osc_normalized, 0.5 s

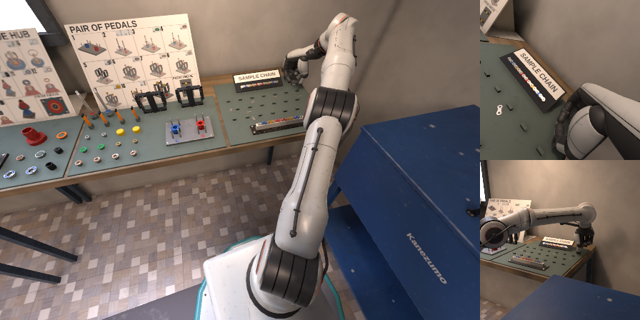R 734 -417 -2, 2 6 -100, 97 22 3, 0, tips 24 55 155, 26 77 157, 9 62 105, -14 57 94, -31 56 84. Base. Camera 13 108 510, 59 -21 -78, -36 -93 -1

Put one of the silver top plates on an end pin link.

[0.000, 0.000, 0.000, 0.000, 0.000, 0.000, 0.99, 0.000, 0.020, -0.004, 0.001, -0.020, -0.009, 0.002, 0.003, -0.050, 0.003, 0.000, -0.042, 0.007, 0.011, -0.040, 0.000, 0.000, 0.000]
